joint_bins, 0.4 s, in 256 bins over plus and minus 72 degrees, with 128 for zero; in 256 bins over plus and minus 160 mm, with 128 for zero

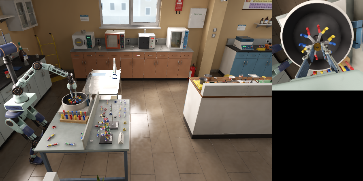R joints -32 42 -18 82 14 58 95, 572 197 184, 1 -1 -100, 100 10 1, 29. Torso joints 340. Base. Camera 1450 -1583 1351, -4 86 -51, 100 6 1

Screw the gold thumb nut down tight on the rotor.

128 128 128 128 128 128 128 85 128 128 128 128
